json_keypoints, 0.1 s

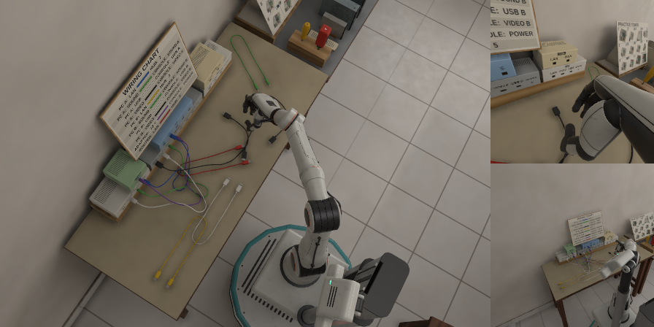R 558 -369 87, 35 30 -89, 64 -77 -1, 16, tips 24 40 155, 24 93 157, 9 62 105, -14 57 94, -30 55 84. Base. Camera 204 416 1973, 13 -31 -94, -85 -52 6
{"arm": {"points": [515.6, -404.9, 194.1, 545.9, -355.5, 87.5, 569.1, -383.4, 87.3], "thumb": [24.0, 40.0, 154.6], "index": [24.2, 93.1, 156.8], "middle": [8.8, 62.0, 105.0], "ring": [-14.2, 57.0, 93.6], "little": [-30.1, 55.4, 84.3]}, "base": [0.0, 0.0, 0.000]}

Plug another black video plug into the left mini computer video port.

{"arm": {"points": [523.0, -398.0, 192.7, 560.4, -355.0, 85.6, 578.7, -385.7, 85.6], "thumb": [24.1, 40.4, 154.4], "index": [24.1, 92.9, 156.3], "middle": [8.9, 61.7, 104.7], "ring": [-14.3, 57.3, 93.1], "little": [-29.9, 55.7, 83.8]}, "base": [0.0, 0.1, 0.000]}
